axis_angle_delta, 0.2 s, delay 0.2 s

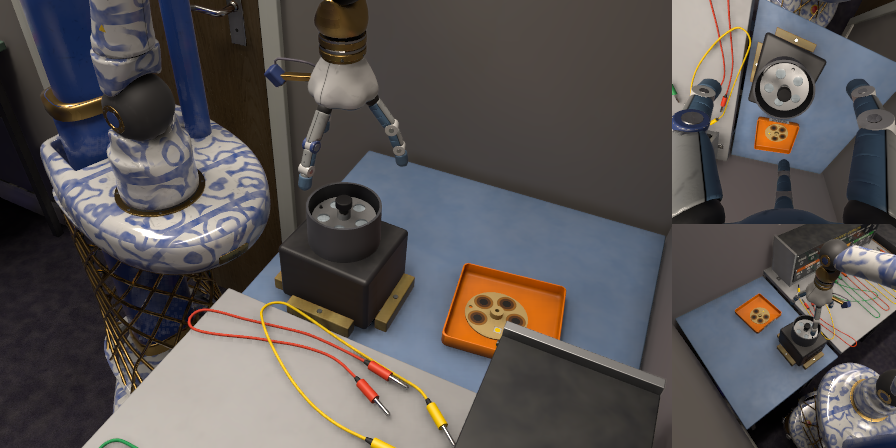R 386 153 1037, 0 0 -100, -18 98 0, 142, tips 0 -82 146, 71 41 147, -71 41 147. Base. Camera 921 -311 1516, -58 49 -65, 65 76 -1

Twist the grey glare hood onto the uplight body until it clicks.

done
